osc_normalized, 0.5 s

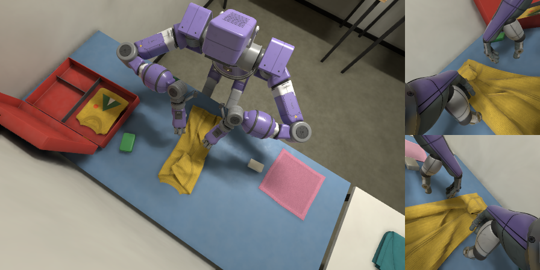R 417 -81 883, -5 1 -100, 90 43 -4, 40, tips 15 19 124, 21 74 125, 4 74 125, -13 75 121. L 416 79 883, -6 -1 -100, -91 42 5, 41, tips 15 -19 124, 21 -74 125, 4 -74 125, -13 -75 122. Base. Camera 764 110 1899, -32 -7 -94, -42 90 8

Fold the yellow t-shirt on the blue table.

[0.000, 0.000, 0.000, 0.000, 0.000, 0.000, 0.17, 0.000, 0.000, 0.000, 0.000, 0.000, 0.000, 0.000, 0.000, 0.000, 0.000, 0.000, 0.000, 0.000, 0.000, 0.000, 0.000, 0.000, 0.000, 0.16, 0.000, 0.000, 0.000, 0.000, 0.000, 0.000, 0.000, 0.000, 0.000, 0.000, 0.000, 0.000, -0.490, 0.000, 0.003]
